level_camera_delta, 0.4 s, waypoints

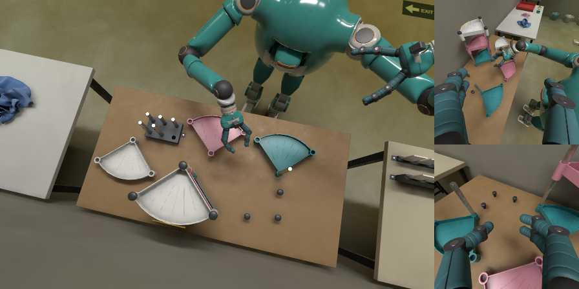R 81 975 211, 28 57 -77, -93 -3 -36, 44, tips 0 -31 146, 12 30 147, -12 30 147. L 399 630 335, -81 58 -8, -10 0 99, 126, tips 0 75 145, 12 -74 147, -12 -74 147. Base. Camera 1208, -1 98 22, 100 1 0

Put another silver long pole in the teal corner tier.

R362505549498532500501t500500500i500500500m500500500 L500500500 B500500500
